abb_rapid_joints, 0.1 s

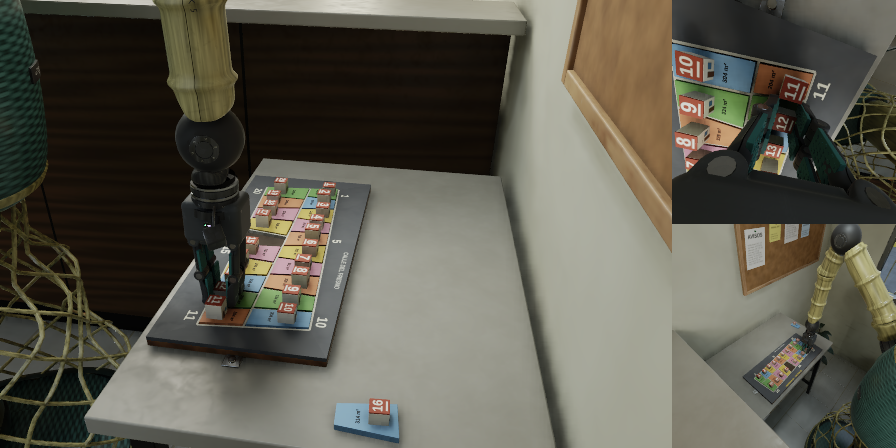R joints 140 14 -15 136 -7 -3 99, 471 -372 41, -1 0 -100, -92 39 1, 23. Torso joints 662. Base. Camera 457 -1090 541, 22 84 -49, 97 -24 1
MoveAbsJ [139.7,13.6,-15.4,135.7,-6.5,-2.8,98.8], vmax, fine, tool0;
g_MoveTo 23.1;
Set_torso [661.7];
Set_base [0.0,0.0,0.0];

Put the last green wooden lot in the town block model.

MoveAbsJ [139.4,13.8,-15.3,135.5,-6.5,-2.7,98.7], vmax, fine, tool0;
g_MoveTo 40.3;
